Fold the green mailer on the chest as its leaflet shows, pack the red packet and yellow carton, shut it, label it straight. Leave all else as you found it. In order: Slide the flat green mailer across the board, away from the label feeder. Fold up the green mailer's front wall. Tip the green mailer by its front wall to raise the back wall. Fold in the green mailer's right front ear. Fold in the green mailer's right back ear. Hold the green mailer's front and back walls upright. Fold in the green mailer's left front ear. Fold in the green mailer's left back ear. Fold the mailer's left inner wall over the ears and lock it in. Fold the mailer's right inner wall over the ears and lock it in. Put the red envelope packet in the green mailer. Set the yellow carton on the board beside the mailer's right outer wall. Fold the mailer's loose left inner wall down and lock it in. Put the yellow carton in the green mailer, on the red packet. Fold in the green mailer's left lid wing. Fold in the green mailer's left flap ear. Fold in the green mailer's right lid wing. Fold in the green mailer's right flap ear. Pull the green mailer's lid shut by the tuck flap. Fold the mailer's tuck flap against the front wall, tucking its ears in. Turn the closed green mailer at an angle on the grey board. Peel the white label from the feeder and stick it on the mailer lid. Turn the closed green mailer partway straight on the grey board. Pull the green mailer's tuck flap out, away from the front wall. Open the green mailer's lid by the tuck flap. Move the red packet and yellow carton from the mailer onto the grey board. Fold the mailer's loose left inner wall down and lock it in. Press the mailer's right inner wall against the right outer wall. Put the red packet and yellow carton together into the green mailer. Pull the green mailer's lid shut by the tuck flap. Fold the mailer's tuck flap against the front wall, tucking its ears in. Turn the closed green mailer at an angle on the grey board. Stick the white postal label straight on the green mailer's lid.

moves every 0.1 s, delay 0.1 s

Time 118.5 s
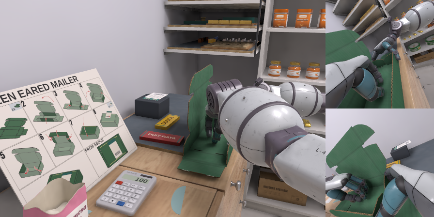C519 R556597491466544417407500537119t518480647i530634650m506631652e712584523 L547598467498597524502524403013t521459653i530426655m506426654e572555318

Rt504515504i499484505
hold
Rt504517504i499482505m500497500 Lt505512503
L502517502
Rt504518504i499481505m500495500 L503497504502501499500
L503480504504500498500t505515503i500497500m500496500
R495501501t503519504i498480505 L503475499507493498500t504515502i500494500m500494500
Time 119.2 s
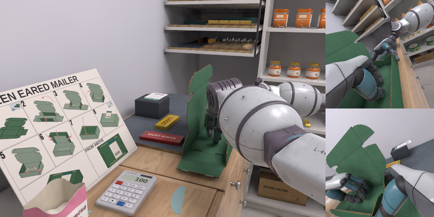C519 R555597491466543416407500537119t521481648i530636650m506631652e711584523 L548594468500597526502526403024t525469655i530425655m506425654e572555318

R499501502500502499500t500518503i499481505m500494501 L503480491509487497500t498499499
R501502502 L506488488510484497500t497493498
R501502503500502500500t498517503m500493501 L504489488510483497500t497491498
R499502503500502500500 L503490490510483497500
R499503503t498516503i499480506 L503491490510483497500t499497499
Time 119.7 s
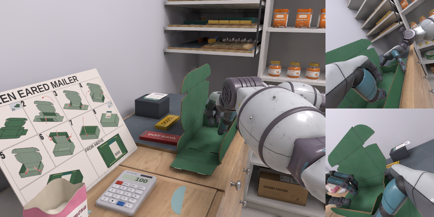C519 R554596492464544418408500540119t521482648i530636649m506632652e711584522 L549585463496591540528540413025t522466654i530420655m506420654e584561308

R499502503500501500500 L504490490510482497500
L503491492509482497500
R501502501500501500500t498516503i499478506 L498492497509483498500
L493494502510483498500
L490496505510483497500
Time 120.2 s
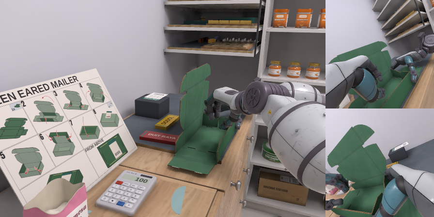C519 R554597493463544418409500541119t520482648i530636649m506632652e712584522 L548580461487584553554551433024t521464653i530420655m506420654e605576310

L491496505509483497500
L491495505509483498500
Rt498515503i499479506m501492502 L491495505509483498500
L490495505510483498500
L486496507508485498500
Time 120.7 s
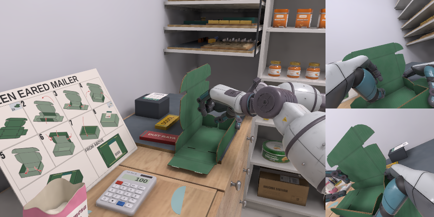C519 R554597493463544418409500541119t519482648i530635650m507632652e712584522 L542576464475575561572557460024t521464653i530420655m506420654e629593328

R500501500500500499500 L473501513505490499500
L460503519
L452506521
Rt497514502i500480506 L462505516
L494500501m499496501e493498501
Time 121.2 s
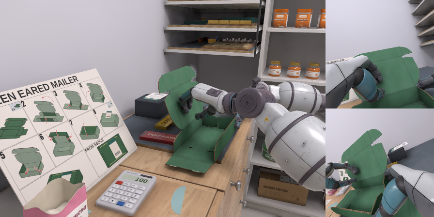C519 R553596494462544419410501543119t522482649i530636649m507632652e711584522 L524577472470573562576557469021t521464653i530420655m506425652e623596343

L526495488m499493503e518502487
Rt493513502 L543492482m499493503e532504481
L540492484e531503484
Rt497513502i498478506m500491501 L523496491m500499500e518501491
L508499497m501502499e506500497
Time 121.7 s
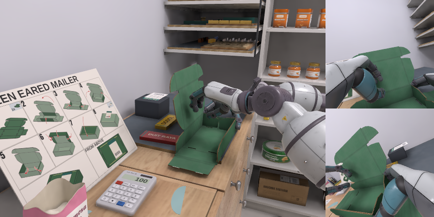C519 R554596493463544418409500542119t518482648i531636650m507632652e712584522 L539573465470572562576558470025t521464653i530420655m505417656e634597336

hold
hold
Rt498513502
hold
L501501500
hold
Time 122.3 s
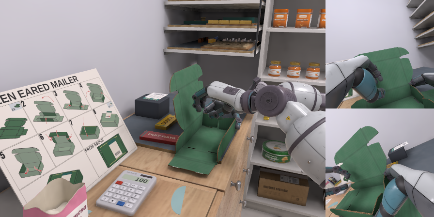C519 R554597493463544418409500542119t518482648i531636650m507632652e712584522 L539574465470573562576557469024t521464653i530420655m506419655e634597336

Rt499512502m499491502
hold
L500500501
L501500500
L505498491500501495500
L510495477499502489500
L514493468499503485500
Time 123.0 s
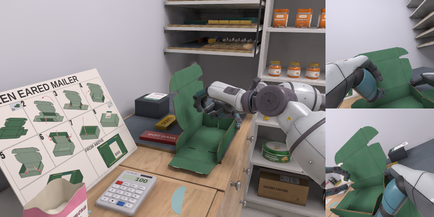C519 R554597493463544418409500541119t519482648i531636650m507632653e712584522 L541573463474574562578554469024t521464653i530420655m506419655e633595332

L516493465499503483500
L515494461499504482500
L515494455499504481500
L514494449499504480500
L514495448499504479500
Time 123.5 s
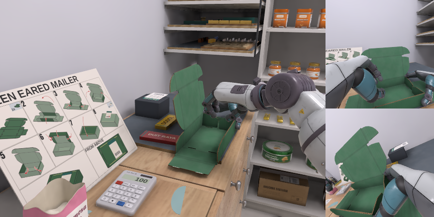C519 R554597493463544418409500541119t519482648i531636650m507632653e712584522 L550570443500578562589529464024t521464653i530420655m506420655e628585309

L513495448499504479500
Rt500512502m500490502 L513495449499504479500
L510496463499504484500
L505498483
hold
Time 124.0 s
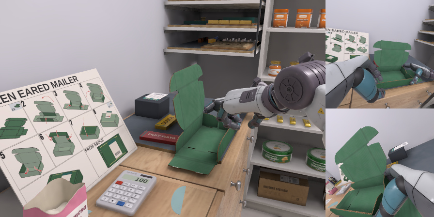C519 R554597493463544418409500541119t520482648i531636650m507631653e712584522 L557568420528574561591500458024t521464653i530420655m506420655e627570288

hold
Ri498477506
hold
hold
L499500499
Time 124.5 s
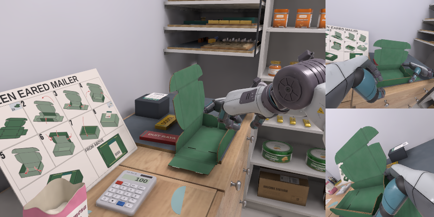C519 R554597493463544418409500541119t520482648i531635650m507631653e712584522 L557568420529575560590500457024t521464653i530420655m506420655e627570288

hold
hold
hold
L497514502
L495527504
